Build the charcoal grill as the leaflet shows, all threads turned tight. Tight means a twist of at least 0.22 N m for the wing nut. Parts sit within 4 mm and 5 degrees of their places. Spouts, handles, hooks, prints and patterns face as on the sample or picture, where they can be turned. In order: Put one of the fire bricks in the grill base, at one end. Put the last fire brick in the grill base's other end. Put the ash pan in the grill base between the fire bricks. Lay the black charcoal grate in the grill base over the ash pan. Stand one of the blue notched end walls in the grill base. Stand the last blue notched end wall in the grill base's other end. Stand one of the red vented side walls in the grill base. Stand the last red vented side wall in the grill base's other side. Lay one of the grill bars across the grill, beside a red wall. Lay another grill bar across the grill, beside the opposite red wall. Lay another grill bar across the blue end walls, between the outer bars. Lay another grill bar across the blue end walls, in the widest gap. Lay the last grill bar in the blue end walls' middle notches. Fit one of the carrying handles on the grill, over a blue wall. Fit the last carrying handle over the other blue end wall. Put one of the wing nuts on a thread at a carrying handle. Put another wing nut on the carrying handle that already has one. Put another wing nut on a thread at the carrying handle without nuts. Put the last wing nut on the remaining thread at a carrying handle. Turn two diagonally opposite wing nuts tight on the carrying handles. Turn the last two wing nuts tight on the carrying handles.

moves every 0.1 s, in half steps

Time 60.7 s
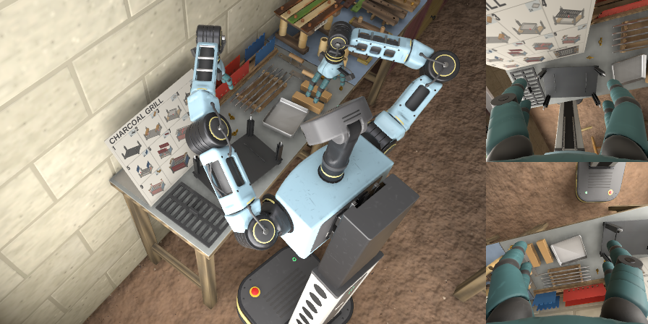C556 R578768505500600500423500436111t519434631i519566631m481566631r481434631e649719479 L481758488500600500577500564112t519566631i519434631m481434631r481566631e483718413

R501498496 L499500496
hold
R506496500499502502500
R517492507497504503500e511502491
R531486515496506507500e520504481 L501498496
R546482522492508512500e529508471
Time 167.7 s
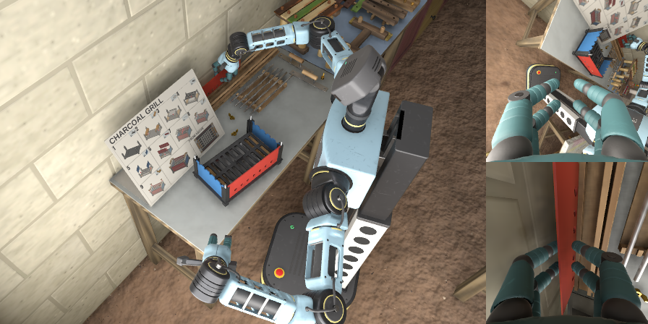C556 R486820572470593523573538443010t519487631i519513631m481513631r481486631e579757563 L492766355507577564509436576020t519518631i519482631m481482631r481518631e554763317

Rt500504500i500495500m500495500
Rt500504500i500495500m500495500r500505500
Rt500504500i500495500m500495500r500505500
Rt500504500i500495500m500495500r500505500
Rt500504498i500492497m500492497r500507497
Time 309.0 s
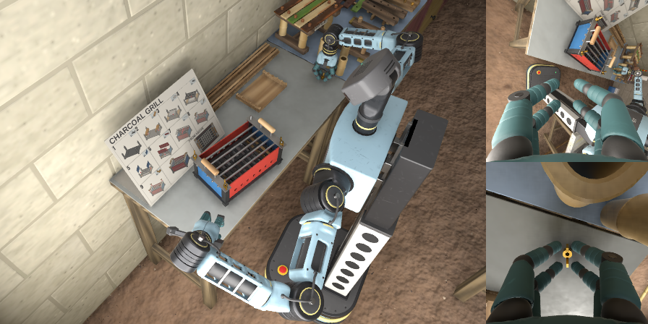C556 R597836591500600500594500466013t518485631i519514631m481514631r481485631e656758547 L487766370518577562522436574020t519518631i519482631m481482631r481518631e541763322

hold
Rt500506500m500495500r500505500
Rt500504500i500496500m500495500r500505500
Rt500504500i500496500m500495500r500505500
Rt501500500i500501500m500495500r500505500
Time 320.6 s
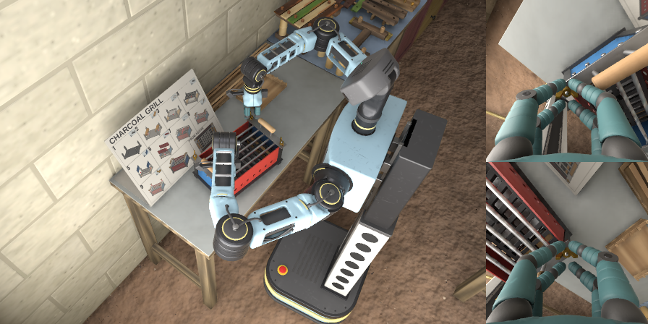C556 R515805506500600500491500600003t519490631i519510631m481510631r481491631e578748550 L493805430500600500488500599002t519509631i519491631m481490631r481510631e501745355

hold
hold
hold
L504498501
hold
L503498503
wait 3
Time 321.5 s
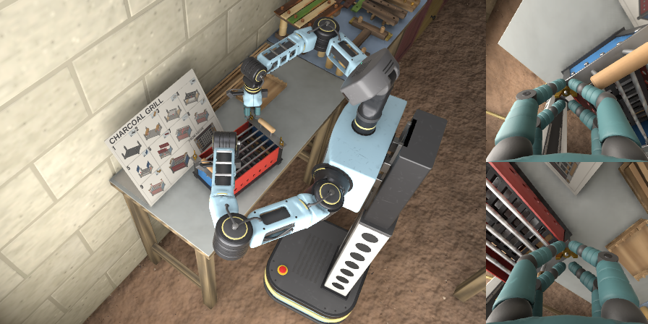C556 R515805506500600500491500600003t519490631i519510631m481510631r481491631e578748550 L493805431500600500488500599002t519509631i519491631m481490631r481510631e501744355

R502500499500544500500e499490498 L504500499500542500500
R502500499500586500500 L504498499500586500500
R502500499500622500500 L504498499500622500500
R502500501500638500500 L502498499500638500500
R502498501500644500500 L502500499500644500500
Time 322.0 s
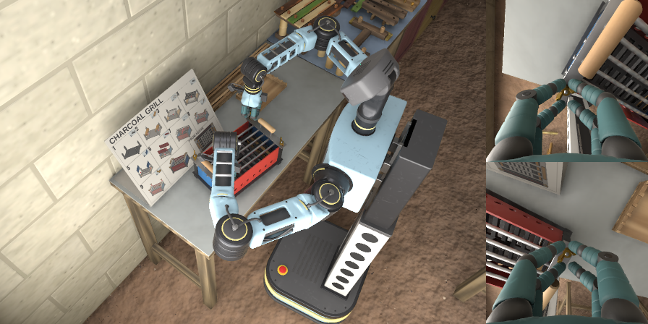C556 R515805506500600500541500591003t519490631i519510631m481510631r481491631e578746549 L493805431500600500539500592002t519509631i519491631m481490631r481510631e500745355

R502498501500646500500 L502500499500646500500e499502502
R502498501502646501500 L502500501500646500500
R502500501502648501500 L502500501500646500500
R502500501500648500500e499490498 L502500501500648500500
R502500501500648500500 L502500501500648500500m500499501
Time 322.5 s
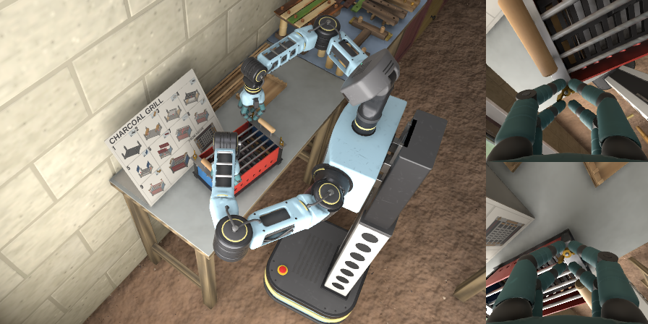C556 R515805506500600500599500517003t519490631i519510631m481510631r481491631e578746549 L493805431500600500598500520002t519509631i519491631m481491631r481510631e500746355

R502500501500646500500 L502498501500648500500
R502498501500632500500 L502498501500632500500e499500502
R502496501500554500500 L502496501498554499500
R502490501500464500500 L501492502500464500500
R502484501500390500500 L501484502500390500500
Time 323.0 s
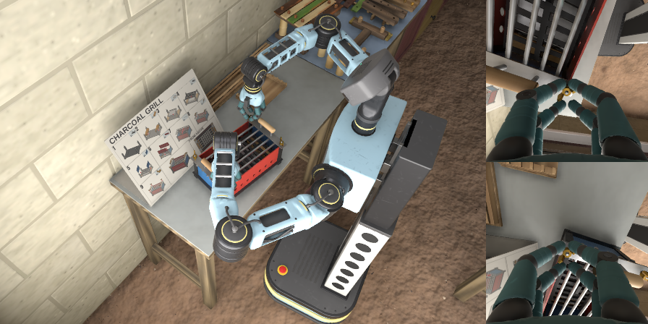C556 R515805506500600500591500458003t519490631i519510631m481510631r481491631e578744549 L493805431500600500592500460003t519510631i519491631m481491631r481510631e500747355

R502480499500352500500e500498500 L502478501500352500500e501486504
R504480499500338500500e500498500 L502478499500338500500
R504482499500332500500 L502482499500332500500
R502488499500332500500 L502488499500332500500
R502494501500330500500 L502494501500330500500
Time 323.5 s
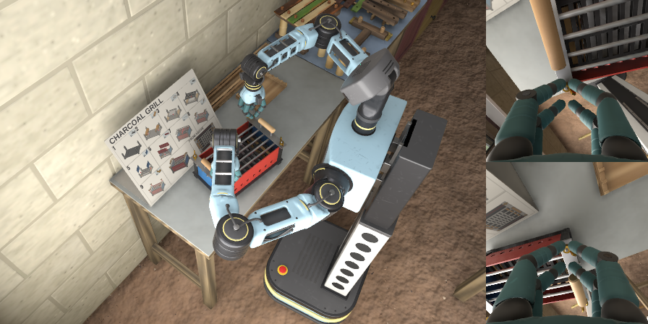C556 R515801506500600500583500556003t519490631i519510631m481510631r481491631e578744549 L493802431500600500581500558003t519510631i519491631m481490631r481510631e501744355

R502496501499330502500 L502496501499330502500
R502498501499330502500 L502498501499330502500e500494500
R502498499500330500500e498506499 L502498499499332502500
R502500499500332500500 L502498499500332500500
R502498501500332500500 L502498499500330500500
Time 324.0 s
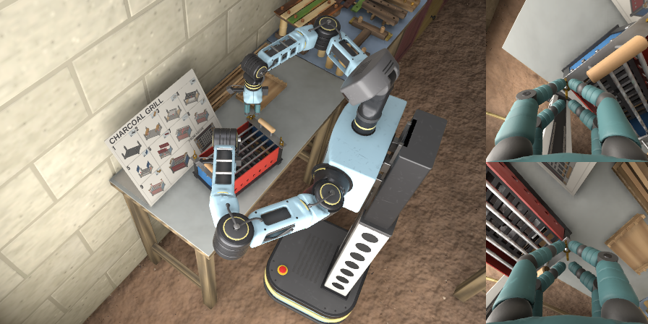C556 R515801506500600500486500599003t519490631i519510631m481510631r481491631e578746549 L493801431500600500483500599003t519510631i519491631m481490631r481510631e501744355

R502500501500332500500 L502500501500330500500e499494502
R502506501500330500500 L502506501500330500500
R502514501500346500500 L504512501500348500500
R502520499500430500500 L504520501500430500500
R502522499500526500500e496502499 L502524499500526500500e498502506
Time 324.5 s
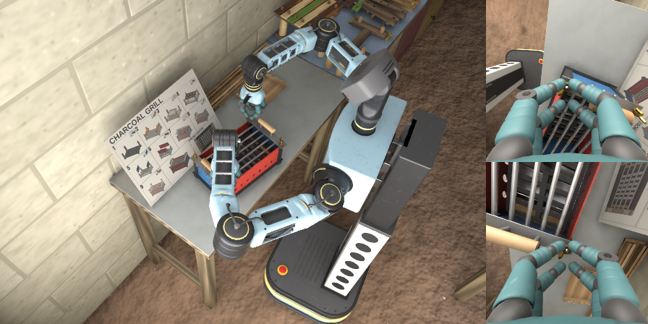C556 R515803506500600500409500541003t519490631i519510631m481510631r481490631e578749550 L493803431500600500408500539003t519510631i519491631m481490631r481510631e501743355

R502518499500606500500 L502518499500606500500
R502512501500646500500 L502510499500646500500
R502506501500662500500 L502506501500662500500
R502502501500666500500 L502502501500666500500
R502500501500668500500 L501502502500668500500e498506501
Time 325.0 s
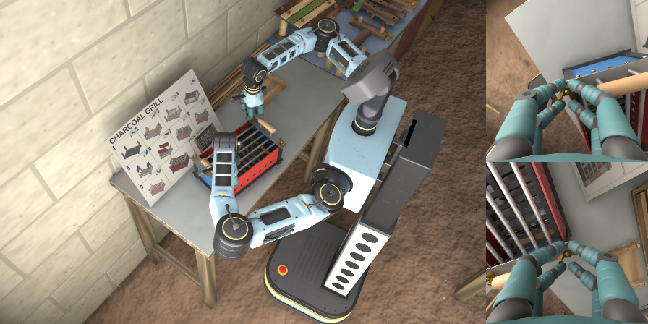C556 R515805506500600500470500595003t519490631i519510631m481510631r481491630e578748550 L493805431500600500467500594001t519508631i519491631m481490631r481510631e501745355

R502500501500670500500r500498501 L502500501500670500500t500502500
R502500501500670500500 L504500501500670500500t500502501m500500499
R502500501502670501500e502490499 L502500501500670500500e498502501
R502500501502670501500r500498501 L502498501500670500500
R502500499502670501500 L502498501500670500500t499501501m500501500
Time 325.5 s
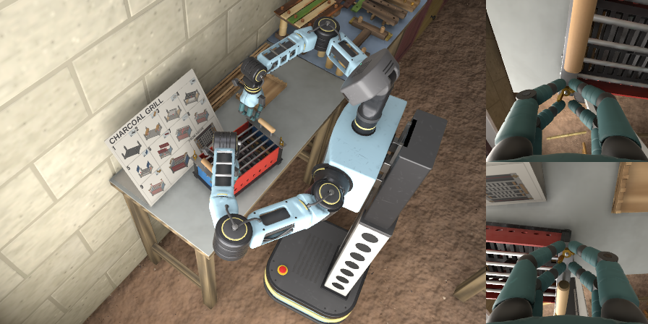C556 R515805506500600500573500568003t519490631i519510631m481510631r481491631e578747550 L493805431500600500571500571003t519510631i519491631m481490631r481510631e500745355

R502500501500670500500 L502498501500670500500t499501500e499498502
R502500501500670500500 L502500501501670498500
R502500501500670500500i500500501 L502500501501670498500
R502500501500662500500e499488498 L502500501501662498500m500501500
R502500501500620500500 L502500501500620500500t500499500
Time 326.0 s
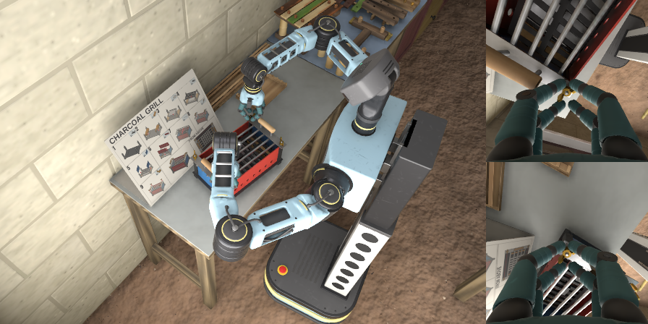C556 R515805506500600500593500464003t519490631i519509631m481510631r481490631e578746549 L493805431500600500595500467004t518511631i519491631m481491631r481510631e500746355

hold
R502500501500532500500 L504498501500532500500
hold
Lt501499499
Ri500500499
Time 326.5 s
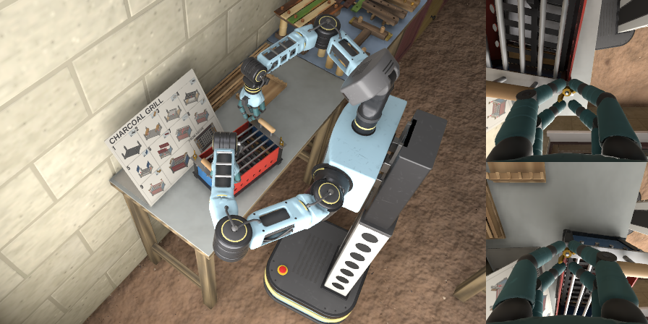C556 R515805506500600500578500437003t519490631i519509632m481510631r481490631e578745549 L493805431500600500580500440003t518510631i519491631m481491631r481510631e500746355

hold
R504498499500492500500 L502498501500492500500
R504496499500450500500 L502496501500450500500m500499500
R502490501500402500500 L502490501500400500500
R502484501500362500500 L504484501499362502500e500488506
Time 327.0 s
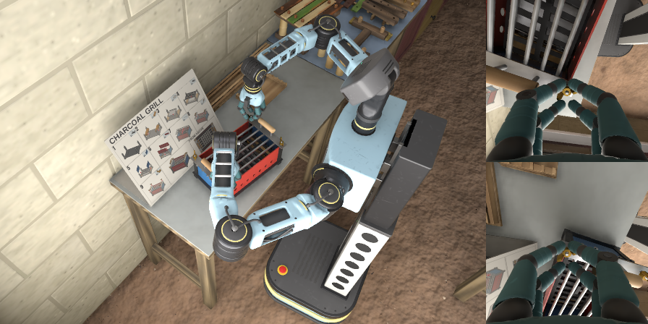C556 R515805506500600500593500462003t519490631i519509631m481510631r481490632e578745549 L493805431500600500594500465002t519509631i519491631m481490631r481510631e500746355

R502480501500342500500r500501500 L502480501499342502500e501484504
R502480499500334500500 L502480501499336502500
R502482499499332502500 L502482501500332500500
R502488501500332500500 L502488499500330500500
R502494501500330500500e500504500 L502492499500330500500e500494500
